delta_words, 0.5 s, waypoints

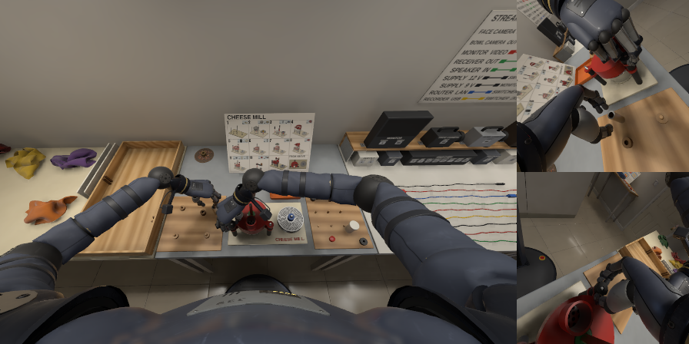R -95 639 225, 0 100 0, -87 0 -49, 21, tips 15 30 124, 23 66 125, 6 67 125, -10 41 58, -21 40 53. L -202 662 319, 0 100 0, -98 0 -18, 29, tips 15 -24 124, 24 -69 125, 7 -69 125, -10 -40 66, -21 -39 60. Base. Head 0 54. Camera 1625, 0 81 58, 100 0 0

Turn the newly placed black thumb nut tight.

R left 1 cw 57 tipleft 1 close 14t501513496i499494499m500492498r500501498l500501498 L right 0 open 1t500500500i500500500m500500500r500500501l501500500
